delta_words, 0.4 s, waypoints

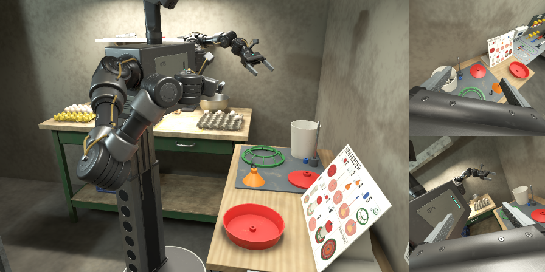R -1 171 954, 22 7 97, 94 25 -23, 110. L 297 229 1509, 54 53 -66, -80 8 -59, 110. Base. Camera 713, 0 36 93, 100 1 0

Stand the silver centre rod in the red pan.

R up 1 away 1 tipaway 0 L away 1 tipaway 0 B511500464
